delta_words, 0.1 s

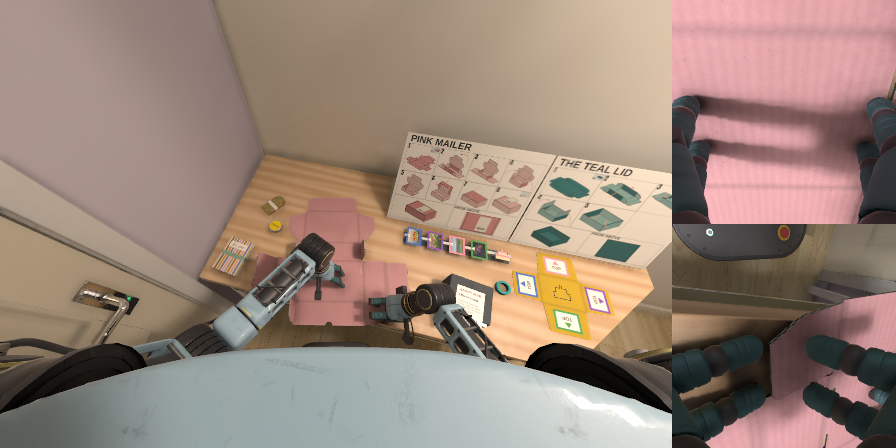R 132 772 138, -43 90 1, -90 -43 2, 24, tips 18 -20 109, 19 20 109, -19 20 109, -19 -20 109. L -47 760 239, 0 100 0, -100 0 1, 112, tips 18 66 131, 19 -67 131, -19 -66 131, -19 66 131. Base. Head 0 60. Camera 775, 0 86 50, 100 0 0

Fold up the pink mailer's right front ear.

R left 8 down 1 away 1 tipaway 0 open 1t500499500i500500500m500500500r500499500 L left 1 down 9 near 2 tipaway 0 close 11t500496502i500507502m500505502r500492503 B500500500
